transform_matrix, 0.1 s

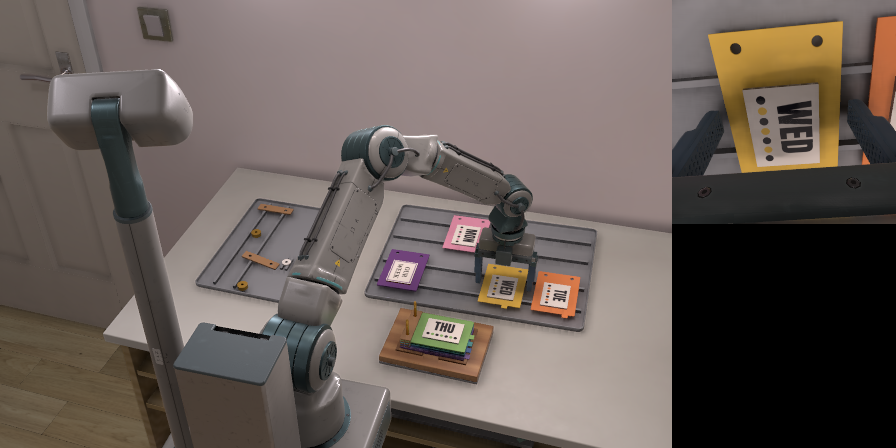R 583 -270 28, 0 1 -100, 0 -100 -1, 99. Base. Camera -898 -452 1285, 75 28 -59, 31 -95 -6
matrix: 1.000 -0.001 -0.004 0.583 -0.001 -1.000 0.009 -0.270 -0.004 -0.009 -1.000 0.028; gripper: 0.099
base: 0.000 0.000 0.000

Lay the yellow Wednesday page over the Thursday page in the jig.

matrix: 1.000 -0.001 -0.003 0.583 -0.001 -1.000 0.009 -0.270 -0.003 -0.009 -1.000 0.024
